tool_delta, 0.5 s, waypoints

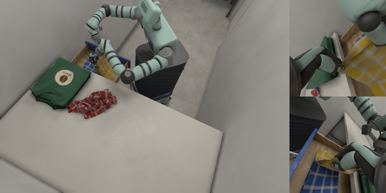R -229 1016 897, 1 100 0, 66 0 -75, 0, tips 12 29 105, 18 41 105, 3 41 106. L -283 1016 778, -2 97 -24, 99 -1 -11, 0, tips 14 -29 105, 18 -42 105, 3 -43 106. Base. Camera 1898, 9 89 45, 99 -10 0

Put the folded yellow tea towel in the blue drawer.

R458406600500500500500t507538478i496475485m502485491 L555402589501500500499t504461476i496527484m501513492 B500500500
